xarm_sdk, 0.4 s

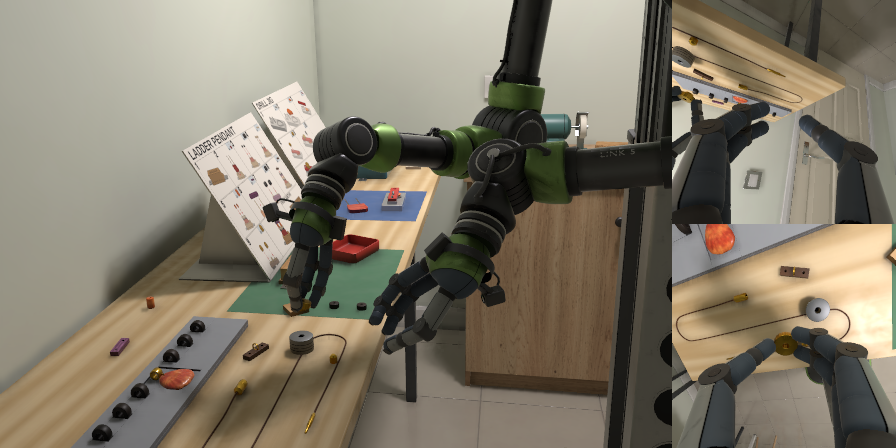R 415 174 111, 19 13 -97, -15 -98 -15, 17, tips 0 -18 145, 12 16 147, -12 17 147. L 260 318 143, 68 18 -71, -35 93 -10, 32, tips 0 25 145, 12 -24 147, -12 -24 146. Base. Camera 125 1087 542, 23 -92 -32, -97 -23 -5
right.set_servo_cartesian([414.7, 173.5, 111.4, -171.0, -9.4, -10.1])
right.set_gripper_position(116)
right.move_thumb(0.0, -17.6, 144.9)
right.move_index(11.5, 16.5, 146.6)
right.move_middle(-11.5, 16.9, 146.9)
left.set_servo_cartesian([259.7, 318.1, 142.7, -171.9, 44.5, -153.6])
left.set_gripper_position(215)
left.move_thumb(0.0, 25.3, 145.4)
left.move_index(11.5, -23.6, 146.6)
left.move_middle(-11.5, -23.8, 146.4)
base.move(0.0, 0.0, 0.0)

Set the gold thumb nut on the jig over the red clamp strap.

right.set_servo_cartesian([414.2, 14.4, 118.0, -175.5, -12.7, -13.4])
right.set_gripper_position(17)
right.move_thumb(0.0, -9.4, 142.2)
right.move_index(11.5, 9.6, 144.6)
right.move_middle(-11.5, 9.4, 144.7)
left.set_servo_cartesian([259.7, 318.3, 142.6, -172.0, 44.5, -153.6])
left.set_gripper_position(219)
left.move_thumb(0.0, 25.2, 145.4)
left.move_index(11.5, -23.9, 146.7)
left.move_middle(-11.5, -24.2, 146.3)
base.move(0.0, 0.1, 0.0)
